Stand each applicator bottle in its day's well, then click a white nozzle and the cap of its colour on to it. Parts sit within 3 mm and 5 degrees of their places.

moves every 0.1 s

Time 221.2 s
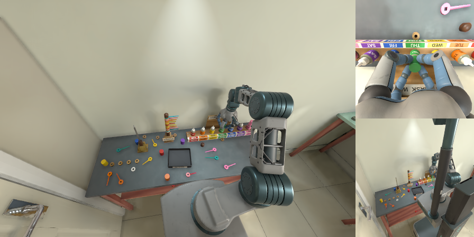C547 R580672391500600500420500561023t500481656i520500657m500523657r478500657e576571328

Rt500496500i504500500m500505500r495500500
Rt500493500i506500500m500505500r494500500
Rt500493501i506500501
Rt500496501i504500501m500501501r499500501
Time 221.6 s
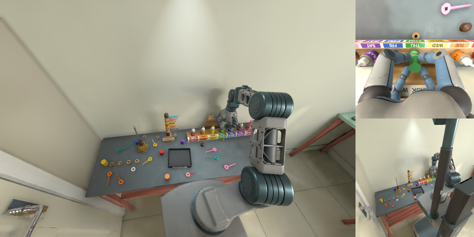C547 R580672391500600500420500560036t500474657i526500657m500528657r472500657e576571329

Rr500500501
hold
hold
R500496500
R500492500
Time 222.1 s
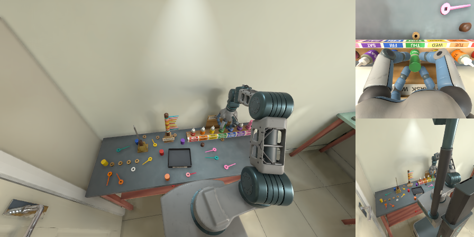C547 R580671391500600500420500560037t500472657i528500658m500528658r472500658e576571328

R499486499
R497483499500499500500
R490486497
R481489494501498500500
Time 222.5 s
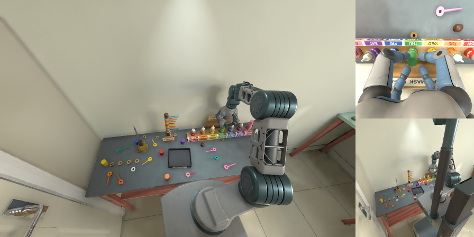C547 R577665390500600501420499559037t500472657i528500658m500528658r472500658e575568326

R472490491501498501500e491493487
R465490488501497501500
R458492485502496502500
R452495482503495502500
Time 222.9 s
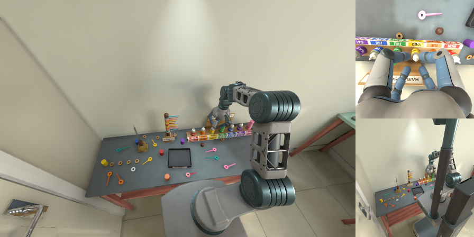C547 R561662385498600504417496555037t500472657i528500658m500528658r472500658e570564319

R451500478503494502500
R452505477503494503500
R452508478503493503500
R451508480503493503500
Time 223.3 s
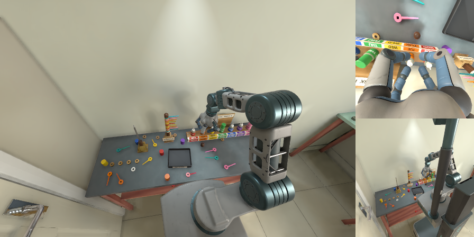C547 R540664375494599508412491547037t500472657i528500658m500528658r472500658e563560313

R449506485503493503500e484500494
R449505490502494503500e483503499
R453504494502495502500e482503503
R459505496501495502500e484504505
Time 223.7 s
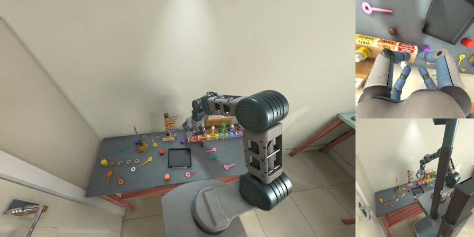C547 R520666371490599511409487539037t500472657i528500658m500528658r472500658e556561312

R468508498
R476512499500499501500
R482516500
R487520499
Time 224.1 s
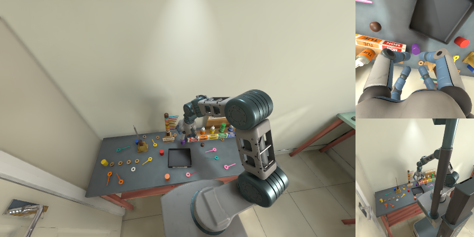C547 R510672371489599511408486537037t500472657i528500658m500528658r472500658e550563316

R492521499
R496520499
R499516500
R500511500
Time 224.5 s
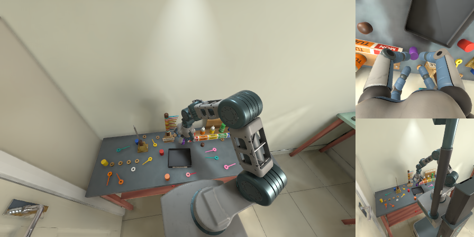C547 R508680370489599511408486537037t500472657i528500658m500528658r472500658e546566319

hold
R500501500
hold
hold
R500510501501499500500
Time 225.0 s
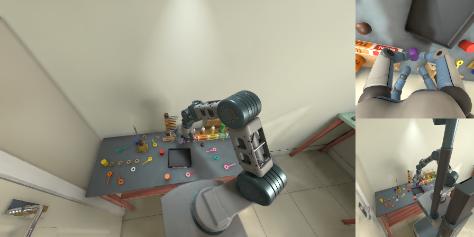C547 R508680370489599511408486537037t500472657i528500658m500528658r472500658e546567320

R500520501
R501523500
R500519500t500505500i495500500m500494500r505500500
R500513500
